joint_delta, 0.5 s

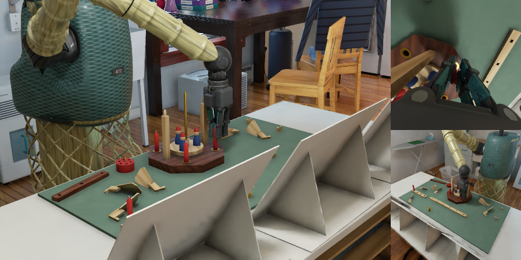R joints 126 22 43 105 -60 -55 -27, 722 -59 94, 1 0 -100, 100 -7 1, 13. Torso joints 571. Base. Camera 1743 -1377 702, -61 72 -34, 77 64 -2

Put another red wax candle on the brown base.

R494496494500495510503487
